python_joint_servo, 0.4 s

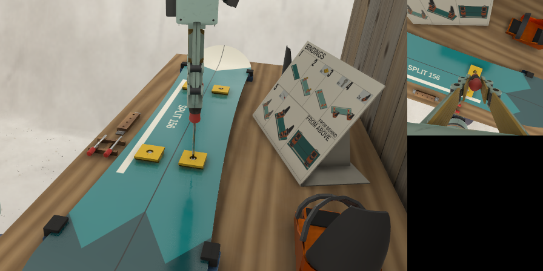R joints 91 25 104 0 48 -12, 18 -720 182, 0 -4 -100, -98 -19 0, 32. Torso joints 20. Base. Camera -764 -834 483, 88 10 -46, 14 -99 7
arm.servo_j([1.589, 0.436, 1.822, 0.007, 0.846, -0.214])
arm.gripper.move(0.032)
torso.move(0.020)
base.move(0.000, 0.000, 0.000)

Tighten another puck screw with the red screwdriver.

arm.servo_j([1.578, 0.437, 1.822, -0.011, 0.844, 0.442])
arm.gripper.move(0.024)
